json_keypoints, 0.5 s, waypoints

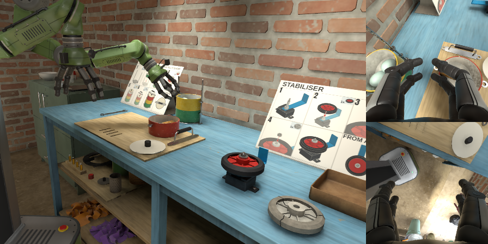R 368 -122 219, 2 4 -100, 93 -38 1, 126, tips 18 -74 147, 18 74 147, -18 74 147, -18 -74 147. L 676 203 170, 66 -17 -73, -40 -90 -15, 17, tips 18 17 147, 18 -17 146, -18 -17 147, -18 17 146. Base. Camera 687 -965 396, 3 95 -29, 100 -2 4
{"right": {"points": [365.5, -127.5, 338.9, 300.8, -94.8, 218.6, 436.0, -150.1, 219.5], "thumb": [18.4, -73.8, 146.7], "index": [18.4, 73.7, 146.7], "middle": [-18.4, 73.7, 146.7], "ring": [-18.4, -73.7, 146.7]}, "left": {"points": [596.2, 223.0, 257.2, 668.3, 186.0, 166.7, 683.2, 219.8, 172.4], "thumb": [18.4, 16.8, 146.5], "index": [18.4, -16.6, 146.3], "middle": [-18.4, -17.3, 146.9], "ring": [-18.4, 16.8, 146.4]}, "base": [0.0, 0.0, 0.000]}

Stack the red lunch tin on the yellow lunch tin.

{"right": {"points": [365.6, -127.4, 338.9, 300.7, -94.7, 218.6, 435.9, -150.0, 219.4]}, "left": {"points": [562.0, 213.9, 226.2, 601.5, 142.5, 136.2, 632.7, 162.7, 141.8], "thumb": [18.4, 16.4, 145.9], "index": [18.4, -16.7, 145.9], "middle": [-18.4, -17.2, 147.0], "ring": [-18.4, 17.2, 146.5]}, "base": [0.2, 0.0, 0.000]}
